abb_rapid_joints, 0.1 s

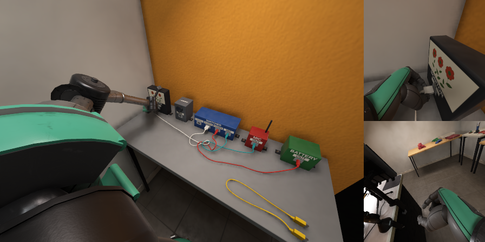R joints 37 22 -10 95 -20 -97 123, 608 -402 241, 77 -13 -63, -28 -95 -15, 10, tips 15 29 124, 15 65 125, 7 44 74, -10 40 66, -21 39 60. L joints 86 71 -125 62 -141 39 -27, 495 717 46, 58 15 -80, 22 -98 -2, 5, tips 13 -34 123, 15 -62 125, 6 -45 63, -10 -43 56, -22 -42 51. Torso joints 326. Base. Head 43 38. Camera 82 59 553, 55 54 -64, 69 -73 -3
T_ROB_R: MoveAbsJ [37.4,22.3,-10.3,95.2,-20.4,-96.7,122.6], vmax, fine, tool0;
T_ROB_R: g_MoveTo 9.9;
T_ROB_R: Set_thumb [15.4,29.3,124.0];
T_ROB_R: Set_index [15.5,64.5,125.4];
T_ROB_R: Set_middle [6.7,43.7,74.0];
T_ROB_R: Set_ring [-9.8,40.3,65.9];
T_ROB_R: Set_little [-21.5,39.0,59.6];
T_ROB_L: MoveAbsJ [86.0,70.5,-124.6,61.6,-140.9,38.9,-26.8], vmax, fine, tool0;
T_ROB_L: g_MoveTo 5.0;
T_ROB_L: Set_thumb [12.7,-33.5,122.9];
T_ROB_L: Set_index [15.3,-62.3,125.2];
T_ROB_L: Set_middle [6.2,-44.7,62.8];
T_ROB_L: Set_ring [-9.8,-43.3,55.9];
T_ROB_L: Set_little [-21.6,-42.3,51.0];
Set_torso [325.9];
Set_base [0.0,0.0,0.0];
Set_head [43.3,37.6];

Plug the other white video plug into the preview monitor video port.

T_ROB_R: MoveAbsJ [37.7,22.1,-10.5,94.5,-20.5,-96.4,122.7], vmax, fine, tool0;
T_ROB_R: g_MoveTo 10.3;
T_ROB_R: Set_thumb [15.5,29.4,124.1];
T_ROB_R: Set_index [15.3,63.9,125.4];
T_ROB_R: Set_middle [6.6,43.9,73.6];
T_ROB_R: Set_ring [-9.9,40.4,65.7];
T_ROB_R: Set_little [-21.4,39.1,59.5];
T_ROB_L: MoveAbsJ [85.4,68.7,-124.5,59.4,-139.6,38.0,-27.5], vmax, fine, tool0;
T_ROB_L: g_MoveTo 0.0;
T_ROB_L: Set_thumb [23.3,-71.3,103.1];
T_ROB_L: Set_index [24.5,-20.9,101.0];
T_ROB_L: Set_middle [6.5,-44.9,62.5];
T_ROB_L: Set_ring [-9.8,-43.4,55.6];
T_ROB_L: Set_little [-21.7,-41.9,50.6];
Set_base [0.2,0.0,0.0];
